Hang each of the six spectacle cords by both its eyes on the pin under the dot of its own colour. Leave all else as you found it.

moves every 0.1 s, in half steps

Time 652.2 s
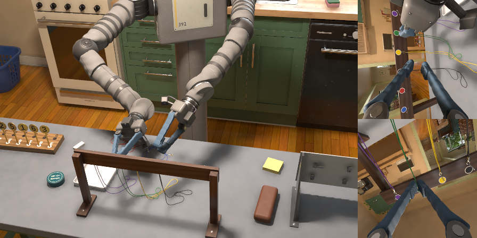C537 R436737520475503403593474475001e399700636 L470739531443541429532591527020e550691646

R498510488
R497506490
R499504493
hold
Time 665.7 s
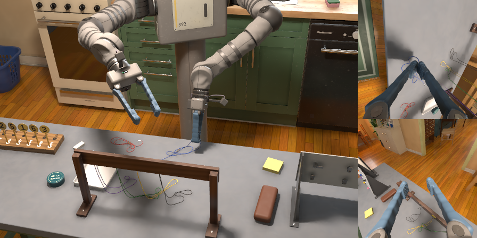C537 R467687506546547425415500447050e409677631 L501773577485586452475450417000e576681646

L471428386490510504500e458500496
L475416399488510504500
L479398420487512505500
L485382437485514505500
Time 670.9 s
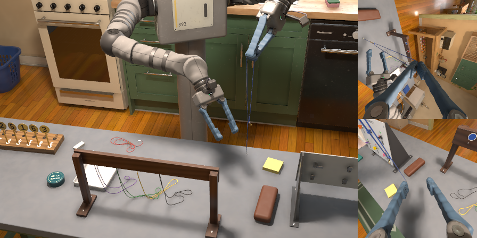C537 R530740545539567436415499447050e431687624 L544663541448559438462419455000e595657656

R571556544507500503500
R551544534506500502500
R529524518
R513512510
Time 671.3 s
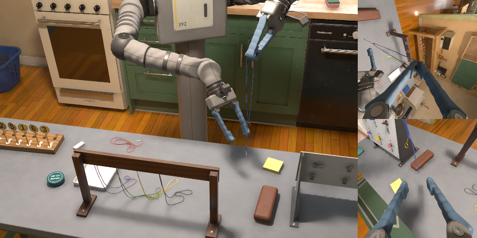C537 R540747551538569439415500447050e439691624 L544663541448559438462419455000e595657656

R505504504
hold
hold
hold
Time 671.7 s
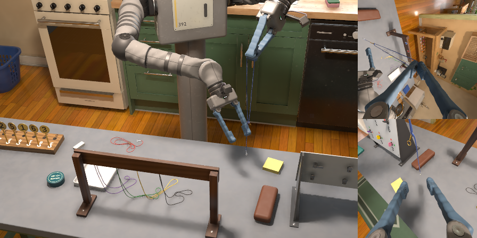C537 R541748552538569439415500447050e439691624 L544663541448559438462419455000e595657656

hold
hold
hold
hold
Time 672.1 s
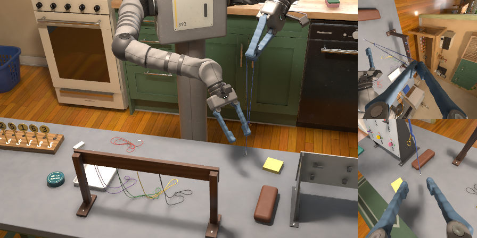C537 R541748552538569439415500447050e439691624 L544663541448559438463419455000e595657656

hold
hold
hold
hold
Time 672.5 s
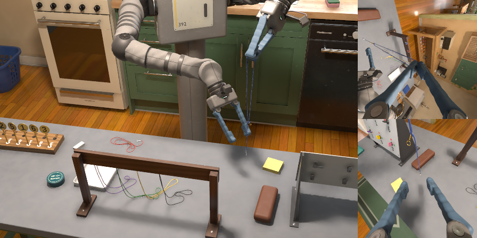C537 R541748552538569439415500447050e439691624 L544663541448559438463419455000e595657656

hold
hold
hold
hold
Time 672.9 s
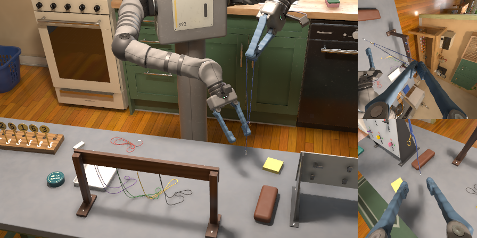C537 R541748552538569439415500447050e439691624 L544663541448559438463419455000e595657656

hold
hold
hold
hold
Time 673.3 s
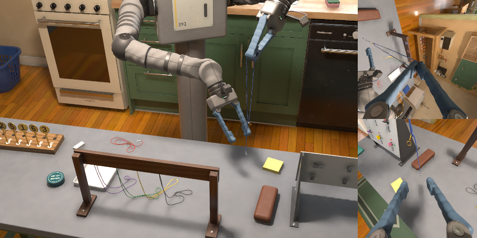C537 R541748552538569439415500447050e439691624 L544663541448559438463419455000e595657656

hold
hold
hold
hold
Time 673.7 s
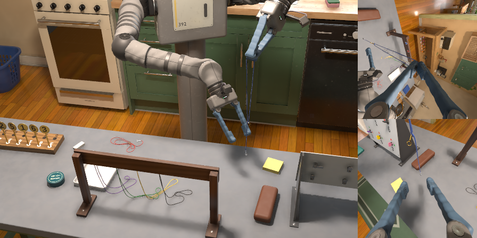C537 R541748552538569439415500447050e439691624 L544663541448559438463419455000e595657656

hold
hold
hold
hold
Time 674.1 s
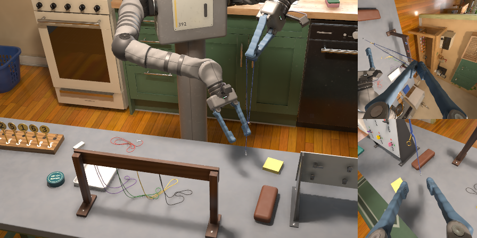C537 R541748552538569439415500447050e439691624 L544663541448559438463419455000e595657656

hold
hold
hold
hold
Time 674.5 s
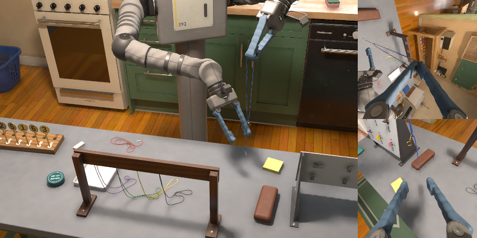C537 R541748552538569439415500447050e439691624 L544663541448559438463419455000e595657656

hold
hold
hold
hold
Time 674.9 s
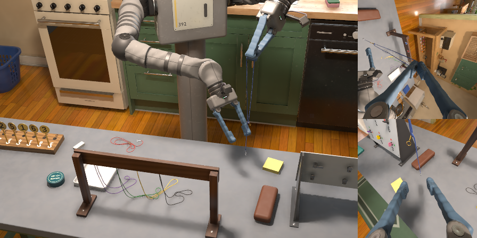C537 R541748552538569439415500447050e439691624 L544663541448559438463419455000e595657656

hold
hold
hold
hold
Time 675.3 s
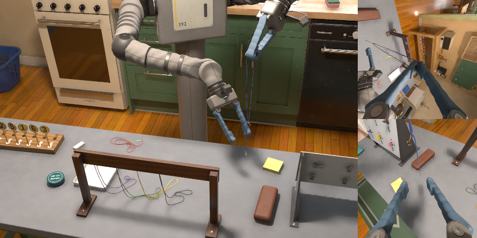C537 R541748552538569439415500447050e439691624 L544663541448559438463419455000e595657656

hold
hold
hold
hold
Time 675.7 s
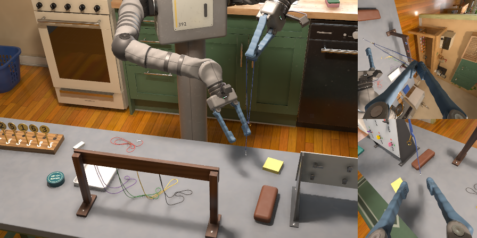C537 R541748552538569439415500447050e439691624 L544663541448559438463419455000e595657656

hold
hold
hold
hold
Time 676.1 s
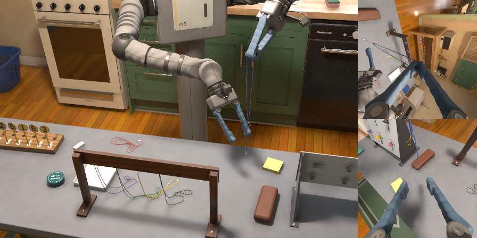C537 R541748552538569439415500447050e439691624 L544663541448559438463419455000e595657656

hold
hold
hold
hold
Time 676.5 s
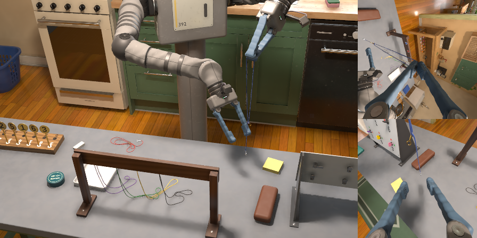C537 R541748552538569439415500447050e439691624 L544663541448559438463419455000e595657656

hold
hold
hold
hold
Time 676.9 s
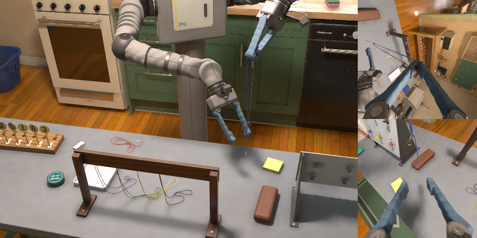C537 R541748552538569439415500447050e439691624 L544663541448559438463419455000e595657656

hold
hold
hold
hold
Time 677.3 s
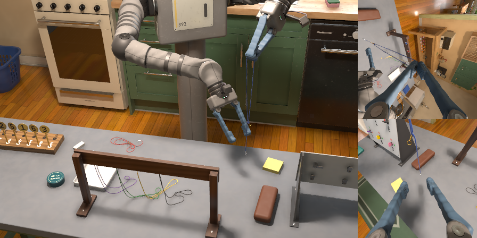C537 R541748552538569439415500447050e439691624 L544663541448559438463419455000e595657656

hold
hold
hold
hold
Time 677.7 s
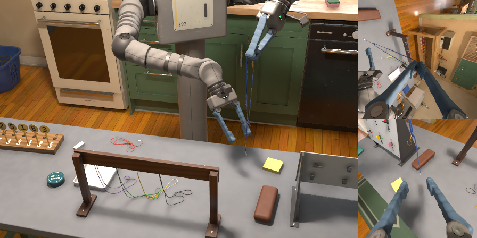C537 R541748552538569439415500447050e439691624 L544663541448559438463419455000e595657656

hold
hold
hold
hold
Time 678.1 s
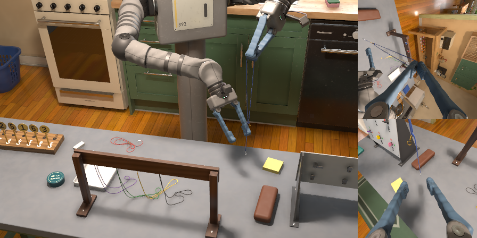C537 R541748552538569439415500447050e439691624 L544663541448559438463419455000e595657656

hold
hold
hold
hold
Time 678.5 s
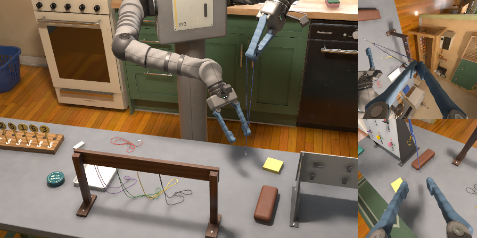C537 R541748552538569439415500447050e439691624 L544663541448559438463419455000e595657656

hold
hold
hold
hold
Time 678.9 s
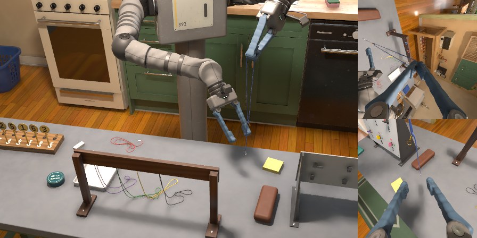C537 R541748552538569439415500447050e439691624 L544663541448559438463419455000e595657656

hold
hold
hold
hold
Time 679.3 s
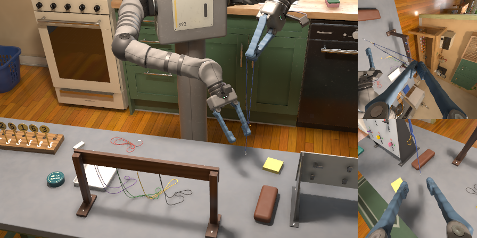C537 R541748552538569439415500447050e439691624 L544663541448559438463419455000e595657656

hold
hold
hold
hold
